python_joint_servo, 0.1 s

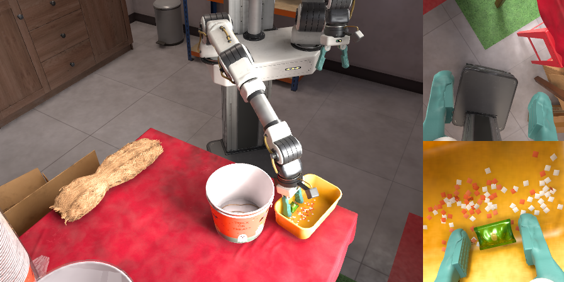R joints 3 81 25 40 -21 51 -25, 656 -92 719, 18 14 -97, 60 -80 0, 47. L joints -20 -17 -8 133 -4 47 14, 362 121 980, 27 -5 -96, -1 -100 5, 72. Torso joints 557. Camera 1283 -431 1560, -75 13 -65, 21 98 -4
right.servo_j([0.048, 1.407, 0.433, 0.692, -0.371, 0.898, -0.443])
right.gripper.move(0.047)
left.servo_j([-0.356, -0.289, -0.148, 2.322, -0.062, 0.825, 0.243])
left.gripper.move(0.072)
torso.move(0.557)

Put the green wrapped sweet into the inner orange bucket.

right.servo_j([0.047, 1.411, 0.433, 0.687, -0.371, 0.900, -0.444])
right.gripper.move(0.032)
left.servo_j([-0.356, -0.288, -0.148, 2.321, -0.061, 0.825, 0.242])
